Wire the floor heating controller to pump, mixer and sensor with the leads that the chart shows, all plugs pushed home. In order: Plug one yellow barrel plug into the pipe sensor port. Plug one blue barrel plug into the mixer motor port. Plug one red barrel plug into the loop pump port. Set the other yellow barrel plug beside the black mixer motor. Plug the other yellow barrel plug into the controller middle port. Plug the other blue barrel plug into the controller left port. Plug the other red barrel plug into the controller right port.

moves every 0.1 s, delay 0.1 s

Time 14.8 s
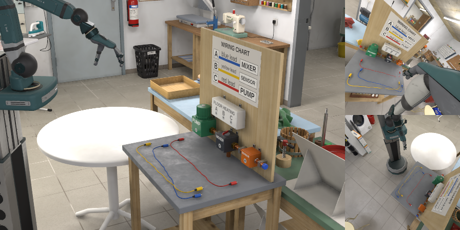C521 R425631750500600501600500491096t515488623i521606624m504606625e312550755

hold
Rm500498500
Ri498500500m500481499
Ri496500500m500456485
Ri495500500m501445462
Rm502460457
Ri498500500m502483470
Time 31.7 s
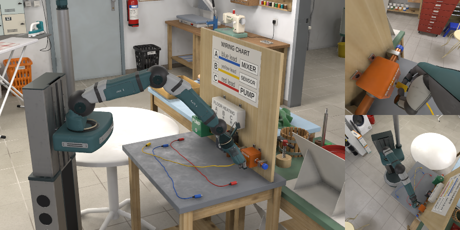C521 R576746730526574562542549424002t518535606i518558607m506546563e481636714

R506499503
R508499504
R509499505
R509498505
R507499505500499500500
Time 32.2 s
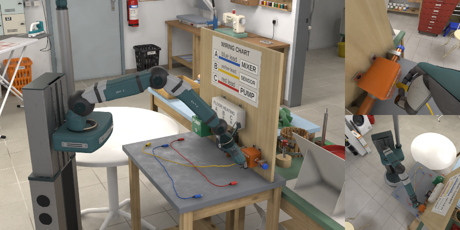C521 R577746730526574562541550424001t518535605i518558607m506546563e481638714

hold
R506499504t503518490
R504499502
R502500500
R500500498500500500500
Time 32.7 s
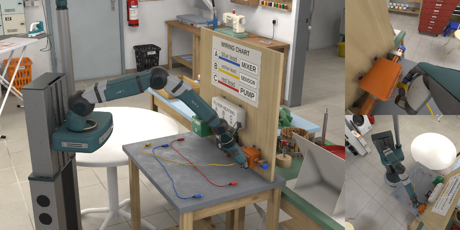C521 R577746730526574562542549424001t517536604i518558607m506546563e481638714

R499501498
hold
hold
R500501498t502515492i503484491
R500501498500500500500t501507497i502492497
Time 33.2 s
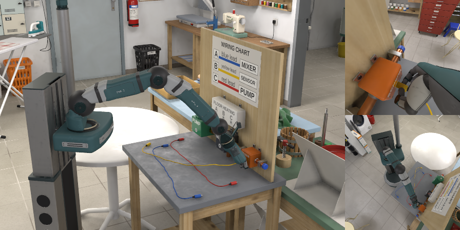C521 R577746730526574562542549424002t518535605i519558607m506546563e481637714

Rt500499500i499500500
Rt500498500i499502500
Rt500496500i499504499
Rt499493499i499511499m500499504
R500500501t499490500m500500506
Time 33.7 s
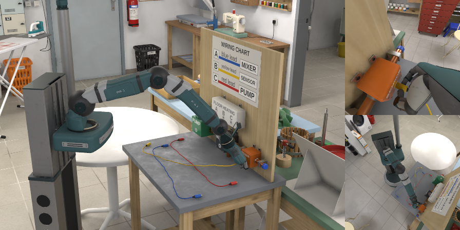C521 R577746729526574562541549423010t518530605i518564607m506545564e481637714

Rt499492501i499506500m500500506
Rt500498501m500500506
Rm500499505
Rm500499504
R500498498
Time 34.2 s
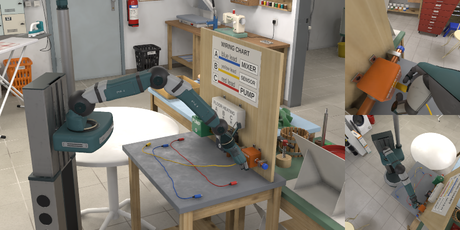C521 R577746729526574562541549423018t517524606i517570607m506544573e481637714

R500495495500501500500m500499502
R499490490500502500500
R499485485500502500500t500498500i500503500
R493481477499502499500
R485480469499502498500
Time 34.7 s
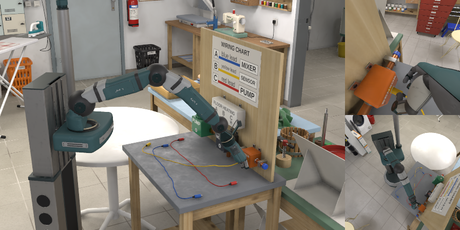C521 R576740723529574561540549422020t517523606i517572607m506543575e479631711

R471483461497500496500
R456489457494498493500
R447497457492495491500
R443503459489494490500
R443510461488494490500
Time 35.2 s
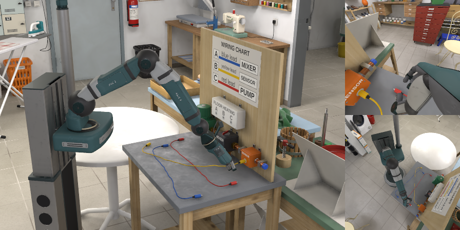C521 R554736701536577553549533419021t517522606i517573607m506543575e470614701

R443514463487494490500
R443520465486495491500
R445525467486497492500
R454530473489499494500
R467532481492500496500
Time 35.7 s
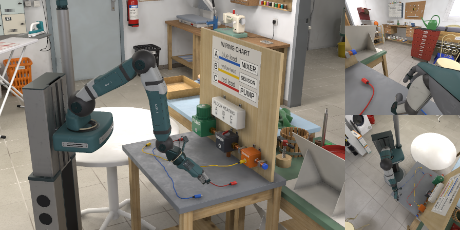C521 R525746683545581537558505419021t517522606i517573607m506543575e470617689

R481529489495500498500
R491523494497500499500
R496514497
R498508499
R500503499
